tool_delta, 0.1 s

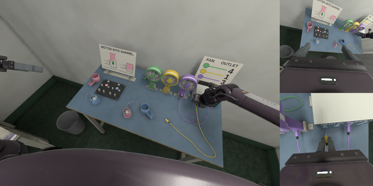R 390 675 386, 13 92 37, 94 0 -35, 11. L -413 305 321, 47 73 50, 88 -32 -36, 110. Base. Camera 740, 0 82 57, 100 0 0

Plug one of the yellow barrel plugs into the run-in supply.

R503501507500501500490 L499500499500500500500 B500500500
